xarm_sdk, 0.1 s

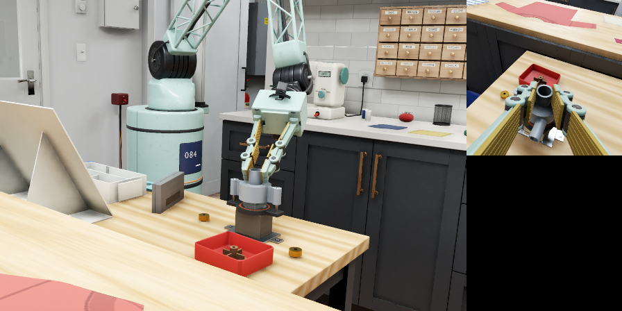R 745 -483 966, 24 -81 -53, -96 -29 0, 28. Camera 1314 -1351 1196, -58 79 -19, 80 60 4
arm.set_servo_cartesian([744.6, -483.0, 965.9, 179.9, -58.1, -73.2])
arm.set_gripper_position(134)

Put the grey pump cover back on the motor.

arm.set_servo_cartesian([744.7, -483.2, 950.0, 179.6, -58.2, -73.0])
arm.set_gripper_position(1)
